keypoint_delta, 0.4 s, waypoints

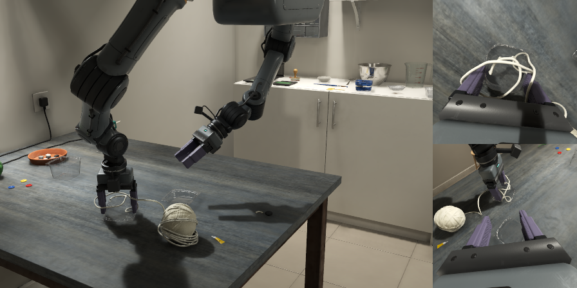R -107 452 1346, -76 57 -32, -39 0 92, 60. L -294 567 1253, -1 99 13, 100 0 3, 80. Base. Camera 592, 0 29 96, 100 2 0

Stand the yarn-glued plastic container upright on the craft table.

R500500500 L501501500507500499493500500
